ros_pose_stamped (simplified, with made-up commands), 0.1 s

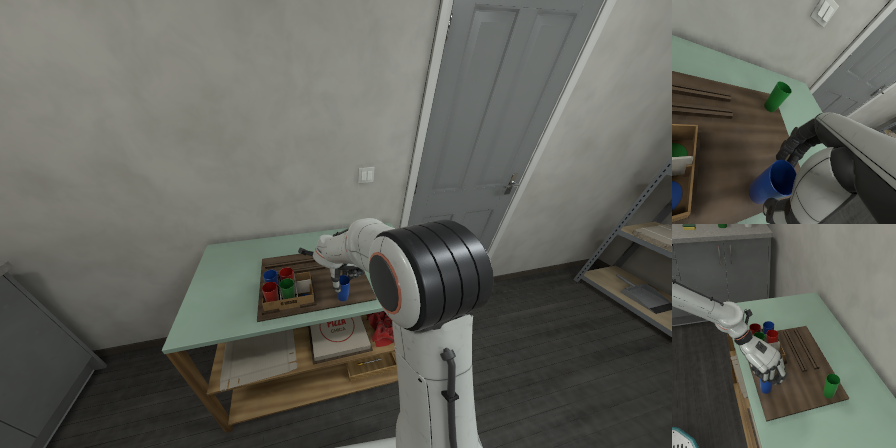R 648 38 105, 0 0 -100, 82 -57 0, 59, tips 21 26 177, 34 107 178, 9 107 178, -14 57 94, -30 55 85. Camera 30 145 770, 84 -11 -54, -13 -99 0
pose: {position: {x: 0.6483, y: 0.0375, z: 0.1053}, orientation: {x: -0.887, y: -0.462, z: 0.001, w: 0.000}}
gripper: {position: 0.0594}
thumb: {thumb_x: 0.0214, thumb_y: 0.0261, thumb_z: 0.1766}
index: {index_x: 0.0337, index_y: 0.1067, index_z: 0.1780}
middle: {middle_x: 0.0092, middle_y: 0.1069, middle_z: 0.1781}
ring: {ring_x: -0.0141, ring_y: 0.0573, ring_z: 0.0940}
little: {little_x: -0.0303, little_y: 0.0551, little_z: 0.0845}

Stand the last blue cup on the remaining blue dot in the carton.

pose: {position: {x: 0.6482, y: 0.0373, z: 0.1051}, orientation: {x: -0.887, y: -0.461, z: 0.000, w: 0.000}}
gripper: {position: 0.0595}
thumb: {thumb_x: 0.0214, thumb_y: 0.0260, thumb_z: 0.1766}
index: {index_x: 0.0336, index_y: 0.1065, index_z: 0.1780}
ring: {ring_x: -0.0142, ring_y: 0.0575, ring_z: 0.0942}
little: {little_x: -0.0299, little_y: 0.0550, little_z: 0.0844}
